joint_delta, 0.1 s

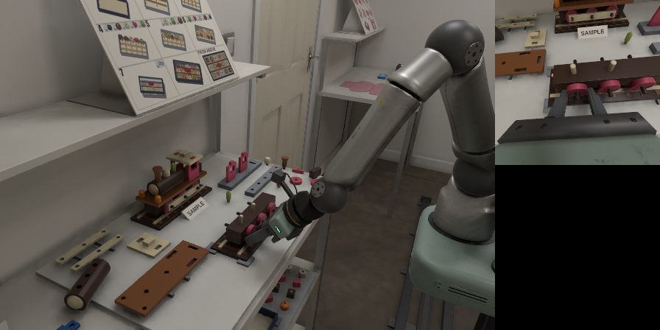R joints -58 31 -9 118 -91 29 134, 484 340 46, 71 0 -70, 0 -100 0, 39. Torso joints 454. Base. Camera 167 1047 591, 40 -81 -43, -89 -46 4

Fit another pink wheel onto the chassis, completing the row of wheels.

R500500500500500500500510 B500500500
